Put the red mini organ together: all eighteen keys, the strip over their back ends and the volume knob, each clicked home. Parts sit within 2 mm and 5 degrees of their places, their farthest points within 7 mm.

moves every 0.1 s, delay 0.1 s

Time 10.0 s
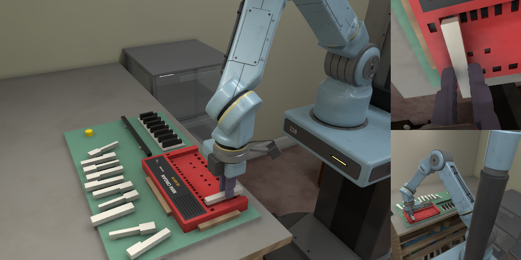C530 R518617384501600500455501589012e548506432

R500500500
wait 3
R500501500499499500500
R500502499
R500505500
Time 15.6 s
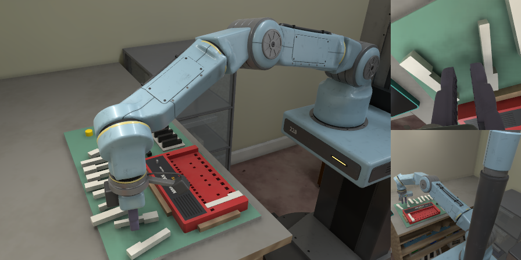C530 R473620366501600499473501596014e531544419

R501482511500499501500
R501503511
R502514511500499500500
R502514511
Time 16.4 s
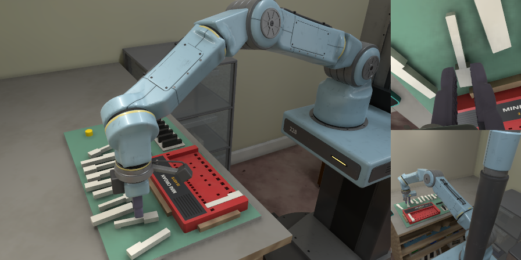C530 R474620373500600499471501596014e530538424

hold
hold
R500504500
R500508500500500499500
R500508500
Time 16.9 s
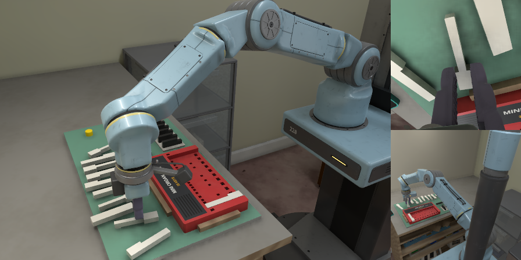C530 R473621373500600499471501596014e529539424

R499505501
R500503501
R500502501
hold
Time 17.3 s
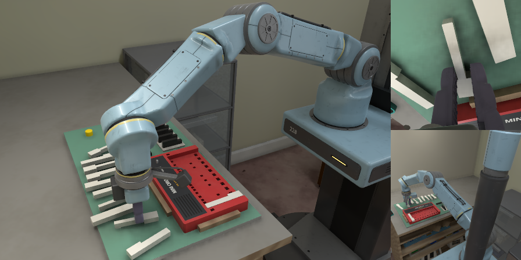C530 R473623373501600499471501596014e529540424

R500500500500500500486
hold
R500500500
hold
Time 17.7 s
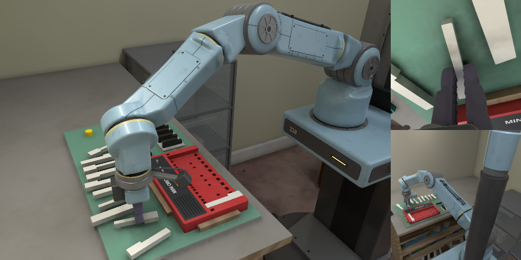C530 R473623373501600499471501596007e529540424

hold
hold
R500496500
R500491500
R502486501
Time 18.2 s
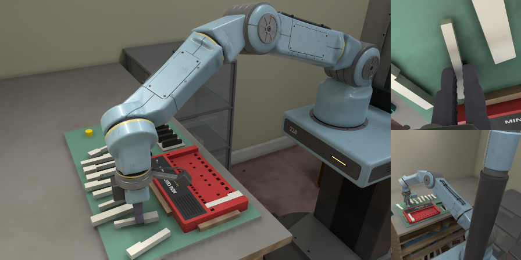C530 R473622373501600499471501596007e529539424

R506483502500499500500
R516482506500498500500
R526483511500497500500
R537486515500496500500e515457518
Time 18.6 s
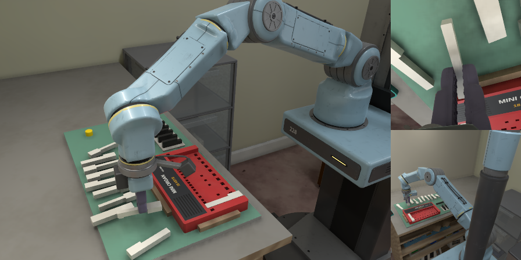C530 R478615375501600499469501595007e533528427

R545491517500495500500e517458519
R547495519500494500500
R547498519501494499500
R546500517501494499500
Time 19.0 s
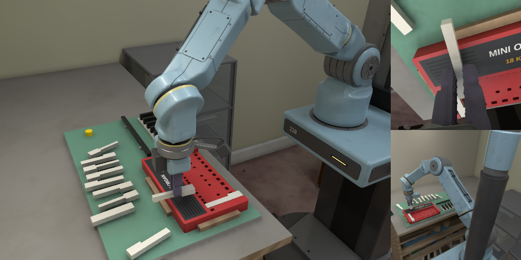C530 R497611383500600499462501592007e541511435

R541502515500495500500
R533506513500496500500
R524511510
R513513505501499499500
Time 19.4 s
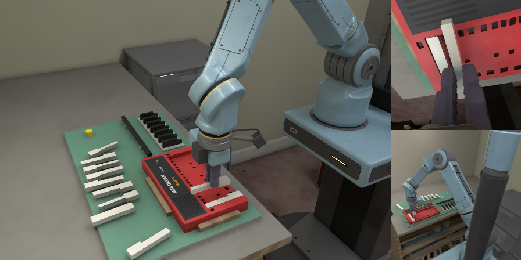C530 R513613389501600499456501590007e547504436

R506511502
R501506501500499500500
hold
R500500500
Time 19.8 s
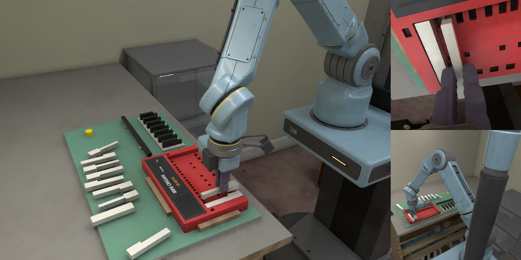C530 R516617390501600500455501589007e547505436

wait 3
R500501500
R500503500
R500505500501500500500
R499507499
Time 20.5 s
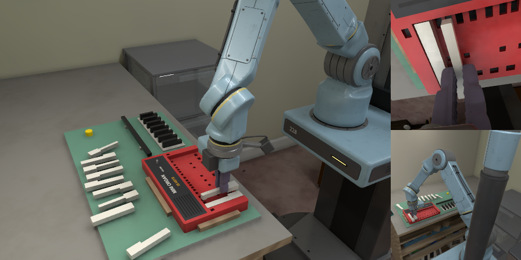C530 R516618390501600500455500589007e546506435

R499506499
R500504500
hold
hold
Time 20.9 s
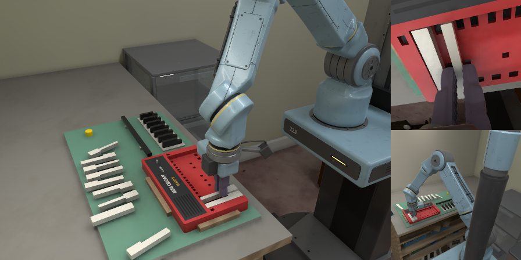C530 R516620390501600501455500589007e546507434

hold
R500500500500500500510
R500500500500500500507
hold
hold
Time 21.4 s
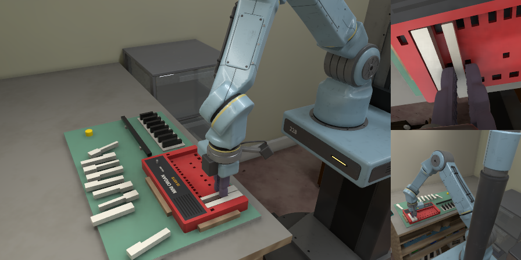C530 R516620390501600501455500589014e546507434

R500498500
R500495499
R500493499
R499494500
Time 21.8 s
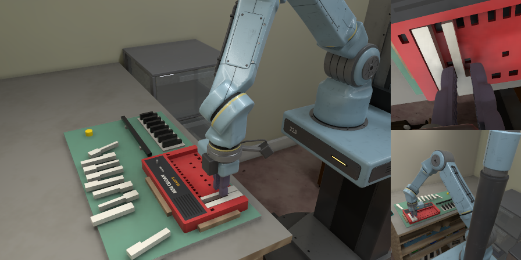C530 R516619389501600501455500589014e546506434

R497496502500500501500
R493499505502500501500
R494503505502500501500
R497507502
